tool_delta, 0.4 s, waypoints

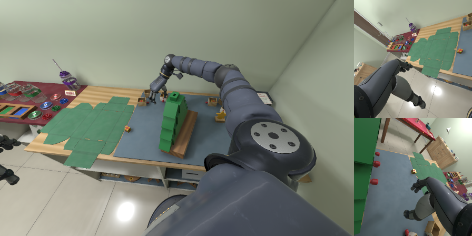R -107 481 556, -1 100 3, -79 1 -61, 61, tips 15 9 125, 23 85 125, 6 85 126, -10 40 66, -22 39 60. L -407 290 108, 0 100 0, 67 0 -74, 96, tips 15 12 123, 21 -106 124, 4 -106 125, -13 -107 122, -28 -104 102. Base. Head -42 50. Camera 621, 0 77 64, 100 0 0

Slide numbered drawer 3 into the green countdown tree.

R431445523507478556501t500500500i500500500m500500500r500500500l500500500 L500500500 B500500500
